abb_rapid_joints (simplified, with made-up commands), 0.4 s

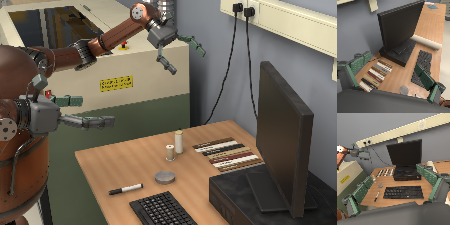R joints 34 58 5 131 -91 59 3, 473 -102 523, 54 81 -25, 83 -56 -2, 138. L joints -5 74 40 101 -83 70 -33, 534 509 450, 77 -28 -58, -47 -86 -21, 138. Torso joints 380. Camera 983 -1059 994, -29 86 -41, 95 31 -3
T_ROB_R: MoveAbsJ [34.0,58.1,5.4,131.0,-90.6,58.6,3.2], v10, fine, tool0;
T_ROB_R: g_MoveTo 138.0;
T_ROB_L: MoveAbsJ [-5.4,74.3,39.6,101.5,-83.4,69.7,-33.1], v10, fine, tool0;
T_ROB_L: g_MoveTo 138.0;
Set_torso [380.1];

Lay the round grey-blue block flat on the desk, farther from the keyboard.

T_ROB_R: MoveAbsJ [34.1,58.1,3.8,129.4,-90.4,58.2,2.5], v150, fine, tool0;
T_ROB_L: MoveAbsJ [-6.7,70.5,35.2,102.1,-86.2,66.4,-35.6], v50, fine, tool0;
Set_torso [426.1];
